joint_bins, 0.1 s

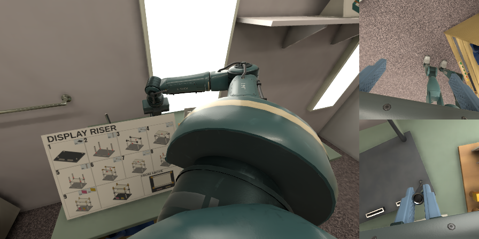R joints 52 88 -63 104 -113 71 71, 412 -529 144, 22 -25 -94, -76 -64 -1, 15. L joints 119 68 -107 107 -77 97 -142, 415 339 300, 0 0 -100, 0 -100 0, 110. Torso joints 482. Base. Head -64 38. Camera 67 -77 572, 34 -71 -62, -90 -44 0

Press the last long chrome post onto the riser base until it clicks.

127 126 128 123 128 126 125 0 128 128 128 128 128 128 128 255 128 128 128 128 128 128
